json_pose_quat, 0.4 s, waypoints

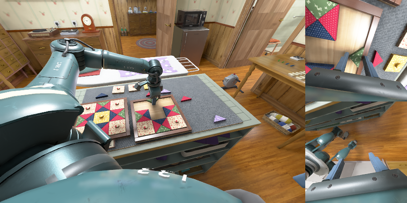R 374 -184 175, -19 13 -97, 81 -55 -23, 75. L 471 350 36, 9 12 -99, 62 77 15, 44. Base. Head 38 43. Camera 94 52 469, 57 45 -68, 62 -78 0
{"right": {"position": [0.374, -0.184, 0.175], "rotation": [0.103, -0.878, -0.465, 0.052], "gripper": 0.075}, "left": {"position": [0.471, 0.350, 0.036], "rotation": [0.022, 0.331, 0.941, 0.070], "gripper": 0.044}, "base": [0.000, 0.000, 0.000], "head": [0.671, 0.750]}

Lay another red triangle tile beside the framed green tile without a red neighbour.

{"left": {"position": [0.484, 0.363, 0.060], "rotation": [0.017, 0.321, 0.945, 0.055], "gripper": 0.049}}
